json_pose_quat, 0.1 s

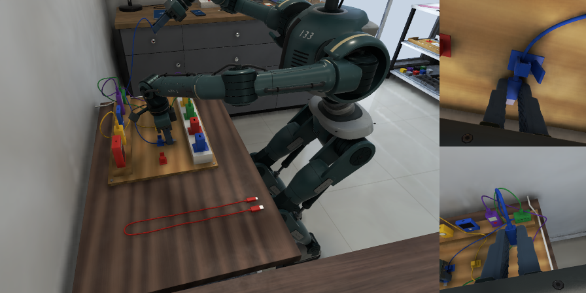R 563 -237 311, 77 6 -64, 8 -100 0, 11. L 556 49 16, -14 -2 -99, 7 -100 1, 15. Base. Camera 519 865 614, -13 -77 -62, -99 17 0
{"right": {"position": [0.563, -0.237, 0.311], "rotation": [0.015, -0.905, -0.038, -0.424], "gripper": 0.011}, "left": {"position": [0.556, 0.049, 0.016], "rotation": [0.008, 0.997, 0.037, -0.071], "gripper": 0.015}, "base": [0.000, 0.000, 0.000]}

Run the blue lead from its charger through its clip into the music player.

{"right": {"position": [0.563, -0.238, 0.311], "gripper": 0.000}, "left": {"position": [0.553, 0.048, 0.023], "rotation": [0.007, 0.997, 0.037, -0.072], "gripper": 0.000}}
